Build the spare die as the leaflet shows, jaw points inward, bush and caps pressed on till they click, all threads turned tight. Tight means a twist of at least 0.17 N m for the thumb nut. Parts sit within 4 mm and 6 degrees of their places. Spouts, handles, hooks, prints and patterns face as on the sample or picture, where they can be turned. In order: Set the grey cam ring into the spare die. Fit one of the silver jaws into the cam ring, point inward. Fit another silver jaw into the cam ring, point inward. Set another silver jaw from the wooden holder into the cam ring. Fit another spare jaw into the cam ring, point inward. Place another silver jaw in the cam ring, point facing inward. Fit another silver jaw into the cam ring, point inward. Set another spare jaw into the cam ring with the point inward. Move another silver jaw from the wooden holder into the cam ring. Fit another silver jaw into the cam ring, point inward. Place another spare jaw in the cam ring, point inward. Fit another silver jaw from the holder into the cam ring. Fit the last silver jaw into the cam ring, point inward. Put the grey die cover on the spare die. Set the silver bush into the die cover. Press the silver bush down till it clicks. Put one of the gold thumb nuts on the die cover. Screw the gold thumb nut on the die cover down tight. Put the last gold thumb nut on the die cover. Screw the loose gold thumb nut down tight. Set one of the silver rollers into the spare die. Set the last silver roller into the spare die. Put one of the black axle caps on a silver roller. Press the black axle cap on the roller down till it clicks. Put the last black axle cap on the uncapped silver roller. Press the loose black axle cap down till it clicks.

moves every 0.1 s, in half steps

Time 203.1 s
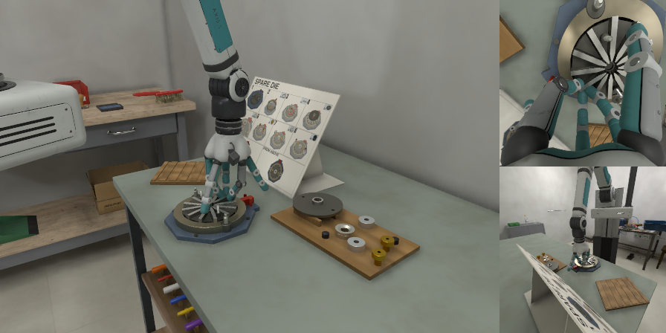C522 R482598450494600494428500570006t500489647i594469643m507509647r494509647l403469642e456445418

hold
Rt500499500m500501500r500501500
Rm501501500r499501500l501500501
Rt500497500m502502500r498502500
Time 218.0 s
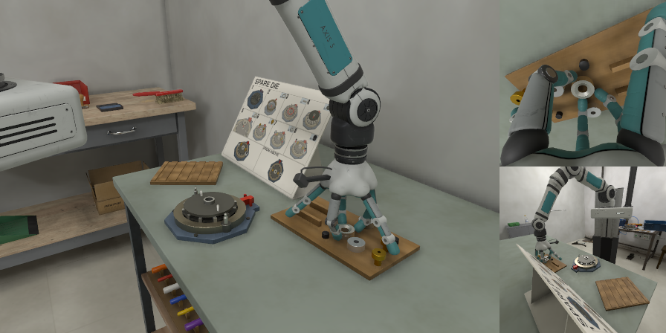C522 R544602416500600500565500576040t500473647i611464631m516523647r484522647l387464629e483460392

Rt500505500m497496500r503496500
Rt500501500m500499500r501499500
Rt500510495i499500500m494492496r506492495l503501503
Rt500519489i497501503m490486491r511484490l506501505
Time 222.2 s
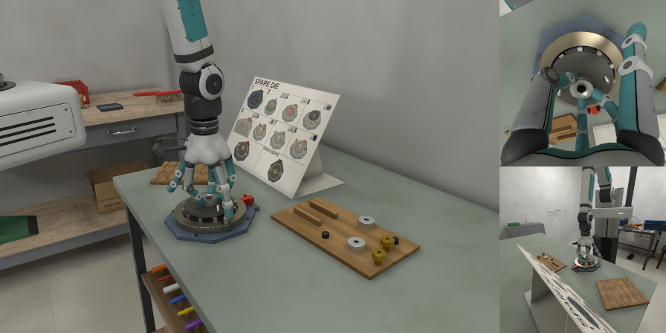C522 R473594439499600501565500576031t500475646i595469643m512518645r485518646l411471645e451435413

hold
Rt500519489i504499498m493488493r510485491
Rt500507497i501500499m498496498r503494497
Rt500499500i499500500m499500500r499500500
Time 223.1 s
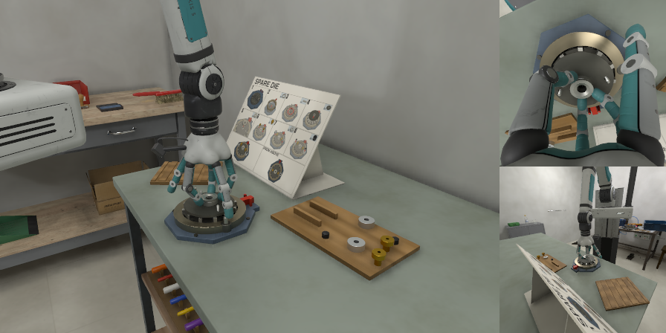C522 R473594439499600501565500576036t500473646i594469644m514520645r484521646l410471645e451435413

Ri505499497m502503500
Ri507498495m502502501l492497495
R500496498i509497493r500501500l486495492
R500482498i507497495m502501501l485495490
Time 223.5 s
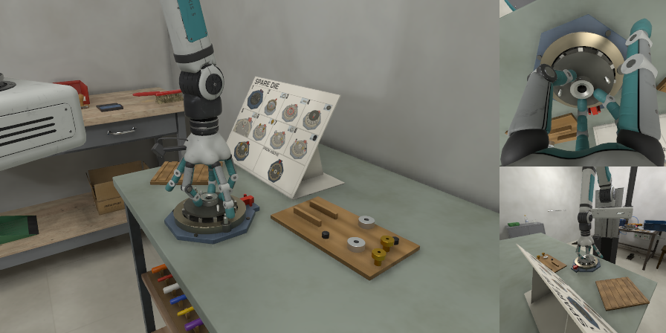C522 R473593439499600501565500576042t500470646i599468640m516523646r482523646l401468640e451435413

R500472498i511496491l488496491
R500478498r500501500l495499496
Ri506498495l497499497
Ri504499497l496499497
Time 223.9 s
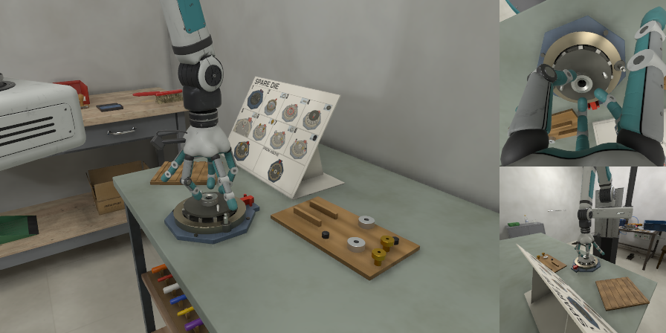C522 R473589439499600501565500576043t500470646i607465634m517524646r482524646l392465634e449432411

Ri504499497l496499496
Rt500501500i504499496m500499500r501499500l496499496
Rt500505500m498497500r503496500
hold
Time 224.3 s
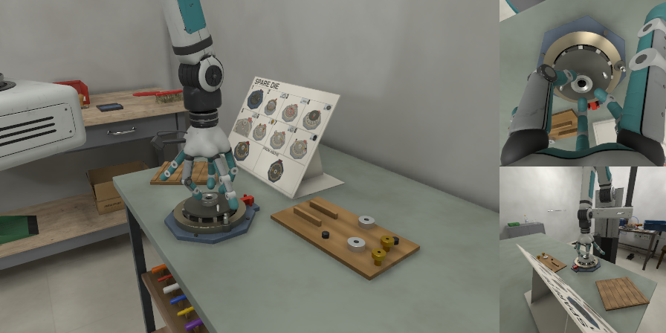C522 R473590439499600501565500576041t500472646i610464632m517523646r483523647l388464630e449432411

R500498498500498500500t500505500i503499497m497497500r503496500
Rt500505500m497497500r503496500
R500500498500498498500t500505500m498497500r503496500
Rt500505500m498497500r503496500
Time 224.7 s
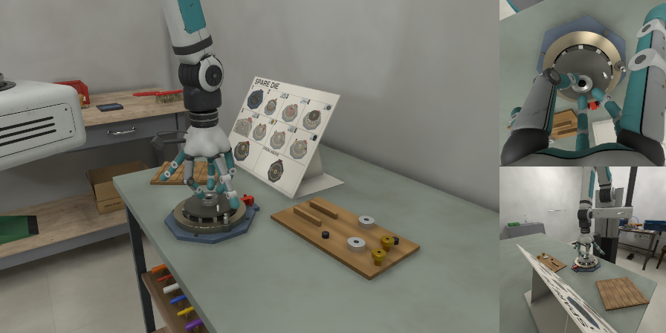C522 R473590439499600501564500577030t500478647i609464632m514519646r486518647l387464629e449432411

R498498496500498500500t500505500m498496500r503496500
R500498496t500505500m498497500r503496500
R500500498498498500500t500505500m497496500r503496500
R500500498t500505500m497496500r503496500
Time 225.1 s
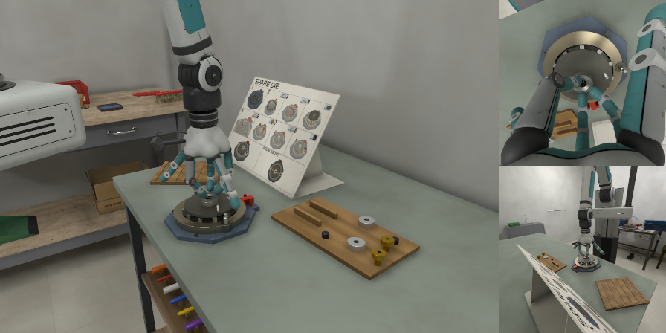C522 R473590439500600500563500578019t500484647i610464632m512516646r489514647l387464629e449432411

Rt500505500r504496500
R500500496500498498500t500505500m497496500r504496500
R500506496t500505500m497496500r504495500
R500512498t500505500m497496500r503495499
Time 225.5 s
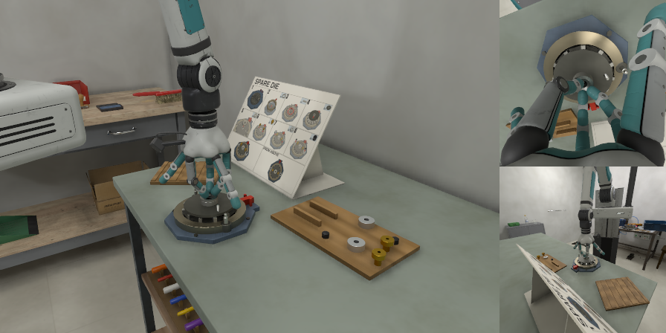C522 R473590439501600499562500578008t500490647i610464632m509512647r493509647l387464629e449433412

R500516498t500505500m497496500r503495501
R498522496t500505500m496496500r504495502
R498530498m496496499r504494501
R495534494m494495502
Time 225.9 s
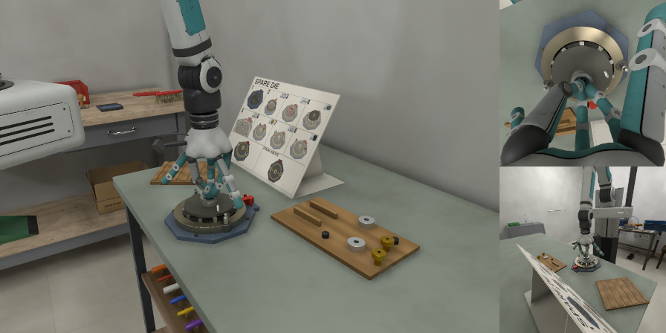C522 R474591440502600501562498578000t500491649i610464632m508507647r496502648l387464629e449433412

R491536491t500510495m492493499r504497498l500500501
R489534487t500520488i500500499m490490491r510491494l503501503
R491524483t500525484i498501501m490489487r516487490l505501504
R491512483t500527481i497501503m489486484r518485487l506502505
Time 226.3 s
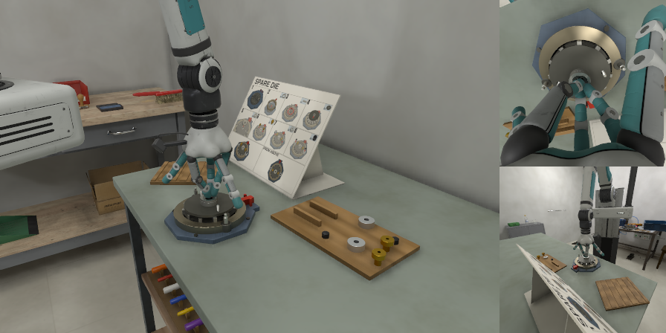C522 R474590440502600501562498578000t500492649i607465634m506504648r496501649l389464631e449433412

R493500489t500527481i498501502m486485485r517483486l506502505
R495492490t500527480i499500501m485485485r518480484l506502505
R497486494t500530477i498501502m484483483r520477480l506502505
R498484496t500527479i495502504m485485485r518480483l506502504
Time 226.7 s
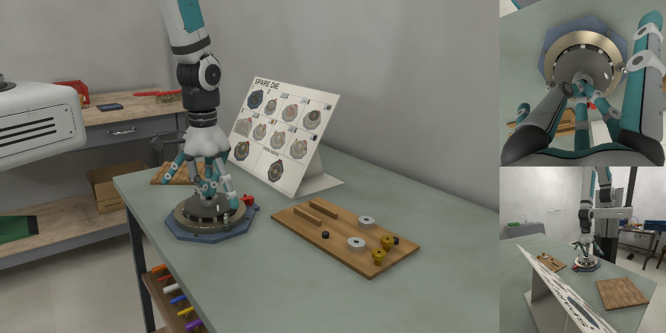C522 R473589439501600500562500578000t500493648i605466636m506502646r495502649l396466637e448432411

R500490498t500522484i492502505m488489489r515485487l506502504
Rt500516489i493502505m491493493r512490491l507502504
Rt500511492i493502504m494496495r509493494l507502504
Rt500504497i493502504m497501499r505499498l507502504
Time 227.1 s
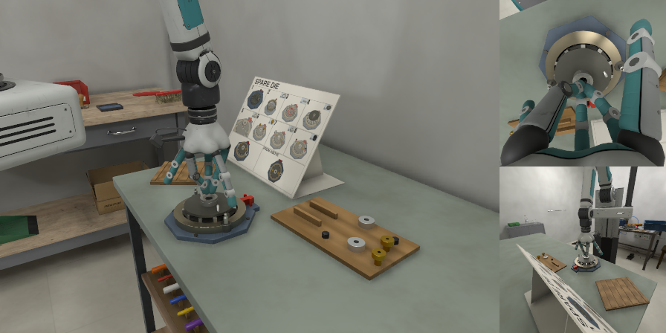C522 R473588439501600499562500578000t500493647i598468641m506503646r495503650l403468641e448431410

R502498496t500503497i498501501m498502499r505500499l505502503
R521496486t500498499i505498497m500505500r501504500l498499499
R545494472t500488499i514496490m505511500r495512499l487496492
R574496454t500480501m508514500r491517498
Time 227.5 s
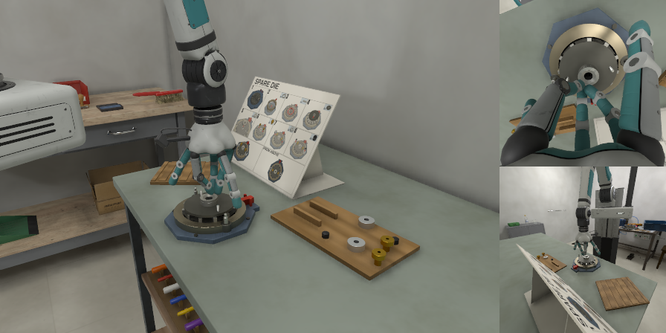C522 R477587436500600499562500578004t500490646i599468641m508508646r494506651l404469642e450431408

R597496442t500483500m507513500l487496491
R610498435t500491500i510497492m505508501r490515499l490497491
R612498433r496505498l492497493
R610500433500502500500
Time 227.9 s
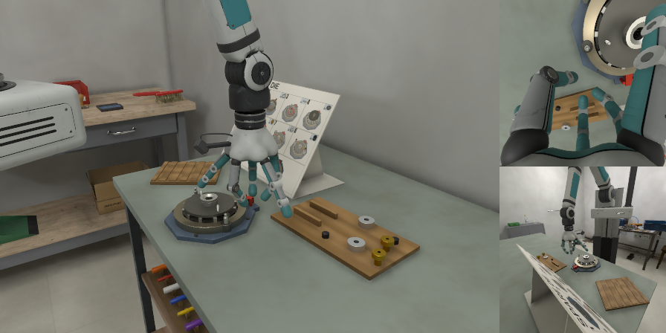C522 R500587423500600500562500578036t500474646i611464631m515520647r485522648l390464631e462433398

R610500433t500501500
R610500433
R610498435r500499500
R608498435m500499500
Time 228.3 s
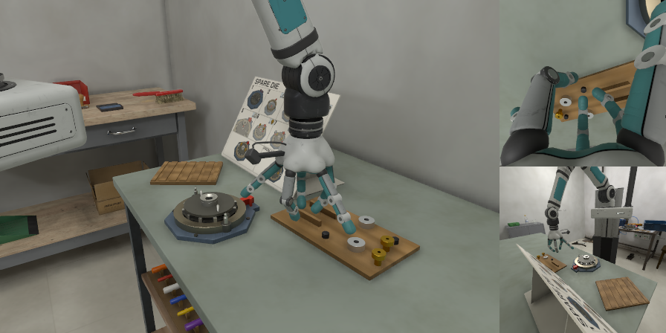C522 R524587408499600500563500578035t500475646i613464629m515520647r485521647l387463629e472439388

R608500435
R608504437t500501500r500499500
R599512440
R572524456
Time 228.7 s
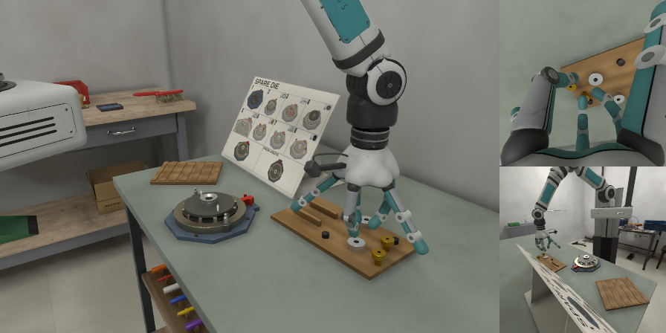C522 R547589395499600500563500578033t500476646i613464629m515520647r485520647l387463629e482449379

R540530473
R515518489
R502504498
hold
